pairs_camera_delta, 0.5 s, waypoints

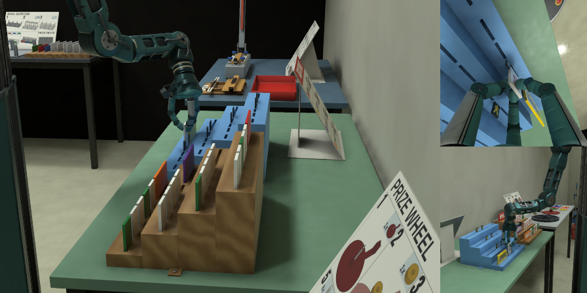R -100 -62 1644, 1 94 34, -40 -31 86, 8, tips 0 -13 152, 11 6 151, -10 6 152. Base. Camera 519, -1 -95 -30

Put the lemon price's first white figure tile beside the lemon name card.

position x=+1 y=+9 z=+3 rotation rx=+0.7 ry=-0.3 rz=+1.1 grip=-8 thumb thumb_x=+0 thumb_y=+3 thumb_z=-1 index index_x=-8 index_y=-4 index_z=-4 middle middle_x=+5 middle_y=-3 middle_z=-2 | base forward=+0 left=+0 turn_left=+0.0
